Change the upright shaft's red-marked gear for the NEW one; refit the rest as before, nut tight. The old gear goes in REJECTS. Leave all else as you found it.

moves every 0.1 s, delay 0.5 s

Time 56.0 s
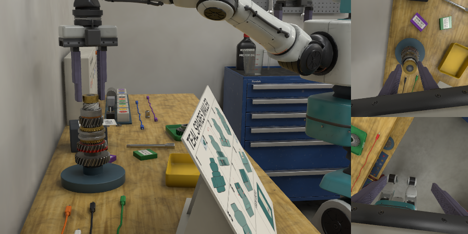C513 R601527659500600500584500554128e674472673 L449551524500600500596500529045e523491511

L500500500500551499500
L500500500500548499500
L500501500499530500500
hold
L500499500500501500500
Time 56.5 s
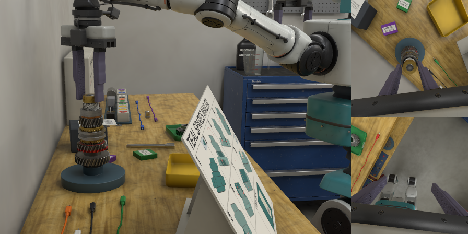C513 R601527659500600500584500554128e674472673 L449551523499600499577500436045e522495509

L500500500500500500460
L500500500500500500460
L500500500500500500460
hold
L500500500500500500460
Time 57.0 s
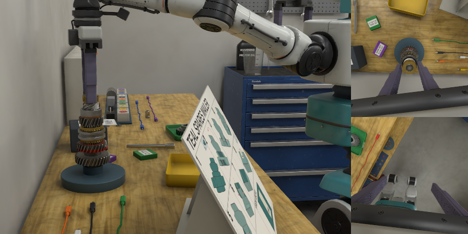C513 R601527659500600500584500554128e674472673 L449551524500600499531499405045e522496509

L500500500500500500490
L500500500500496500490
L500500500500477500490
L500500500500457500500
L500500500500448500500
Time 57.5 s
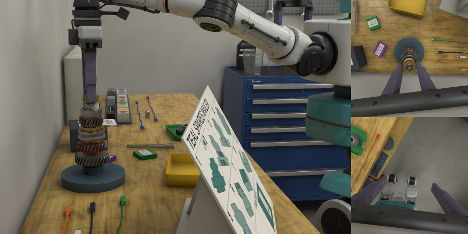C513 R601527659500600500584500554128e674472673 L449551523500600499531500405037e522496509

L500500500500446501500
L500500501500445501500
L499500501501445501500
L499500501501446501500
L499500501501446501500
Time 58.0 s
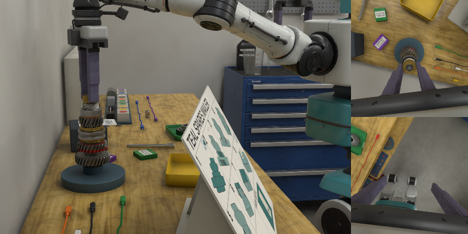C513 R601527659500600500584500554128e674472673 L449551523500600499568499427037e522495510

L498500501500445501500e502490506
L498500501500445501500
L498500501500446501500
L498500501500446501500
L497500500500446502500
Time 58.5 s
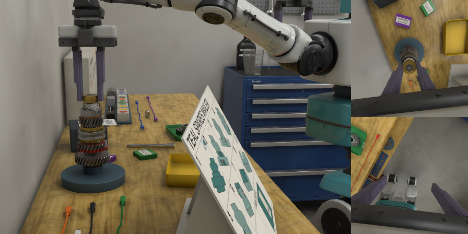C513 R601527659500600500584500554128e674472673 L449551523500600499598500521037e523491512

L497500500500445502500
L497500500499445501500
L497500500499446501500
L497500499499446501500
L497500499499445501500
